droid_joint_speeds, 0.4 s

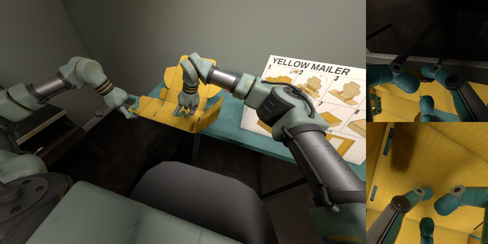R joints 88 -5 -84 72 -129 110 139, 498 134 17, 2 9 -100, 13 99 9, 10, tips 0 1 146, 16 9 108, -16 9 108. L joints 64 79 -57 112 -103 95 107, 410 356 31, 11 -42 -90, -23 87 -44, 10, tips 0 0 146, 17 -9 109, -17 -10 109. Torso joints 250. Base. Head 17 49. Camera 97 26 443, 63 19 -75, 30 -96 0

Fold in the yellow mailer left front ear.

[0.00, 0.00, 0.00, 0.01, 0.00, 0.00, 0.00, 0.84, 0.000, -0.003, -0.002, 0.000, 0.000, 0.000, 0.000, 0.000, 0.000, 0.68, -0.73, -0.42, -0.32, -0.61, 0.98, -0.40, 0.93, 0.000, 0.000, 0.000, 0.000, 0.000, 0.000, 0.000, 0.000, 0.000, 0.000, 0.000, 0.000, 0.000, 0.00, 0.00]
